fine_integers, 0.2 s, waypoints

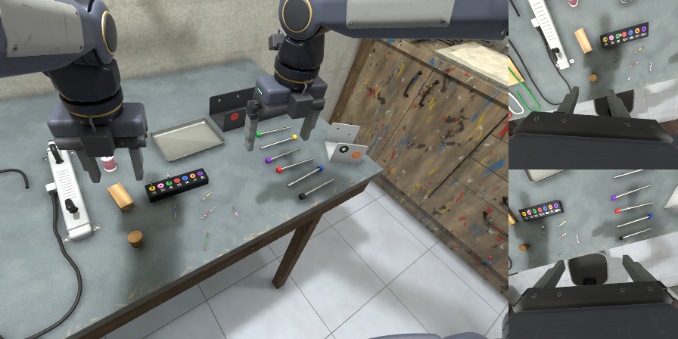R 505 -99 222, 0 0 -100, 0 -100 0, 110. L 519 187 195, -1 0 -100, -20 -98 0, 54. Camera 165 147 554, 60 -36 -72, -39 -91 14
50482,-9902,22233,31408,3,-24,11000,51883,18656,19504,-31255,3148,90,5434

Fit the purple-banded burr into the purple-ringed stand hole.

50464,-9903,22235,31413,0,-17,11000,55599,15489,16518,-31099,4370,-29,2974
